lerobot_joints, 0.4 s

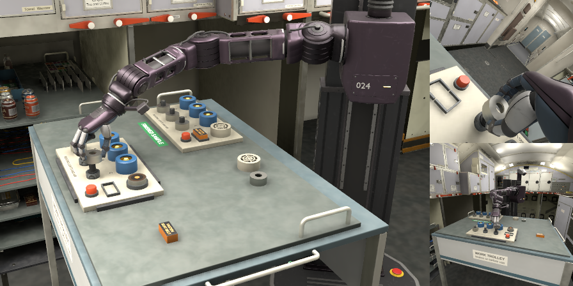R joints 61 84 -65 60 66 -43 33, 443 -687 890, 11 -11 -99, 68 -72 16, 37, tips 12 13 104, 20 62 105, 5 62 105, -9 36 47, -19 35 43. Torso joints 585. Base. Camera 1541 -224 1438, -90 -14 -41, -15 99 0
{"j1.pos": 60.8, "j2.pos": 83.7, "j3.pos": -65.3, "j4.pos": 59.7, "j5.pos": 66.2, "j6.pos": -43.1, "j7.pos": 32.8, "grip.pos": 46, "thumb_x.pos": 12.4, "thumb_y.pos": 13.0, "thumb_z.pos": 104.3, "index_x.pos": 19.6, "index_y.pos": 62.5, "index_z.pos": 105.2, "middle_x.pos": 4.8, "middle_y.pos": 62.5, "middle_z.pos": 104.8, "ring_x.pos": -8.9, "ring_y.pos": 36.0, "ring_z.pos": 46.8, "little_x.pos": -18.5, "little_y.pos": 35.5, "little_z.pos": 42.8, "t1.pos": 585.2, "forward.pos": 0.0, "left.pos": 0.0, "turn_left.pos": 0.0}

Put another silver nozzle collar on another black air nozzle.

{"j1.pos": 60.7, "j2.pos": 83.8, "j3.pos": -65.3, "j4.pos": 59.9, "j5.pos": 66.2, "j6.pos": -43.1, "j7.pos": 32.9, "grip.pos": 27, "thumb_x.pos": 12.9, "thumb_y.pos": 25.9, "thumb_z.pos": 102.3, "index_x.pos": 19.3, "index_y.pos": 56.7, "index_z.pos": 104.4, "middle_x.pos": 4.6, "middle_y.pos": 55.7, "middle_z.pos": 103.3, "ring_x.pos": -9.1, "ring_y.pos": 36.1, "ring_z.pos": 46.5, "little_x.pos": -18.2, "little_y.pos": 35.5, "little_z.pos": 42.9, "t1.pos": 585.2, "forward.pos": -9.0, "left.pos": -6.0, "turn_left.pos": 0.0}
